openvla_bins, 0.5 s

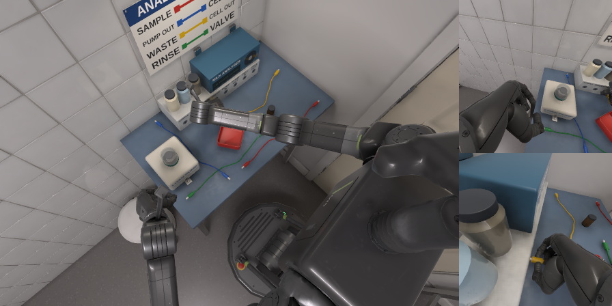R -92 -177 1075, -38 9 92, 81 -45 38, 0, tips 12 40 104, 18 61 107, 6 45 62, -10 43 56, -22 42 51. L -192 118 769, 30 -18 94, 94 21 -26, 9, tips 17 -30 106, 18 -64 108, 6 -44 75, -10 -40 67, -22 -39 60. Base. Camera 958, 1 -38 -93

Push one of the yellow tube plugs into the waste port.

126 129 128 128 128 128 0 128 128 128 128 128 128 128 128 128 128 128 128 128 128 128 128 128 128 128 128 128 24 128 128 128 128 128 128 128 128 128 128 128 128 128 128 128 128 128 128
